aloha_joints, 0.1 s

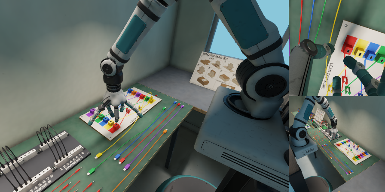R joints -15 35 111 1 35 57, 528 133 904, -3 0 -100, 74 -67 -2, 49, tips 0 -20 147, 112 -36 129, 12 16 146, -34 46 147, -111 -36 129. Torso joints 735. Base. Camera 162 532 1367, 41 -74 -54, -85 -52 7
[-0.269, 0.605, 1.945, 0.019, 0.614, 0.987, 0.31, 0.000, -0.020, 0.147, 0.112, -0.036, 0.129, 0.012, 0.016, 0.146, -0.034, 0.046, 0.147, -0.111, -0.036, 0.129, 0.735, 0.000, 0.000, 0.000]

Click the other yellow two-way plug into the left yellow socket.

[-0.365, 0.641, 1.891, 0.034, 0.633, 0.971, 0.31, 0.000, -0.020, 0.147, 0.112, -0.036, 0.129, 0.012, 0.016, 0.146, -0.034, 0.046, 0.146, -0.112, -0.037, 0.129, 0.735, 0.000, 0.000, 0.000]
